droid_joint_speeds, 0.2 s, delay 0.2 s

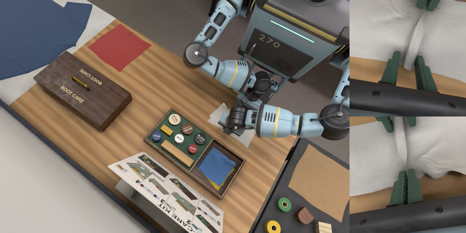R joints 87 9 -106 118 -143 95 114, 342 14 16, 44 0 -90, 0 -100 0, 3. L joints 104 8 -113 82 100 -70 -109, 433 8 15, -20 0 -98, 0 100 0, 26. Torso joints 465. Base. Camera 922 -34 969, -37 -19 -91, -56 82 6

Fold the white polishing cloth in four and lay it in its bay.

[0.00, 0.00, 0.00, 0.00, 0.00, 0.00, 0.00, 0.95, 0.01, 0.01, 0.01, 0.01, 0.00, -0.01, 0.00, 0.81, 0.000, 0.000, 0.000, 0.00]
